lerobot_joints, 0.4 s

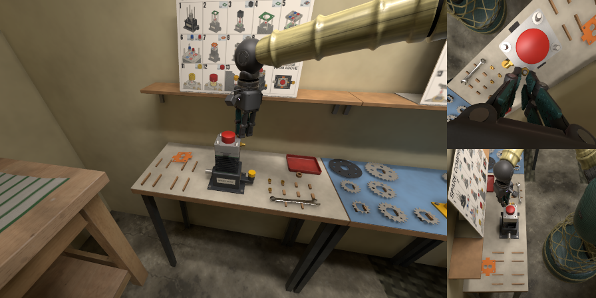R joints 143 27 52 105 -47 -74 120, 666 -60 220, 0 0 -100, 90 43 0, 12. Torso joints 443. Camera 139 2 509, 82 2 -57, 2 -100 0
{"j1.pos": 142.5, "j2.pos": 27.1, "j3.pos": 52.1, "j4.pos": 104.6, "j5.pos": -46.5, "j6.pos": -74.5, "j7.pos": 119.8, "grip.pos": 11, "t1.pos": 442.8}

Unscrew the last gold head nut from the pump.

{"j1.pos": 135.1, "j2.pos": 29.5, "j3.pos": 61.7, "j4.pos": 102.9, "j5.pos": -52.9, "j6.pos": -79.7, "j7.pos": 77.0, "grip.pos": 0, "t1.pos": 442.5}
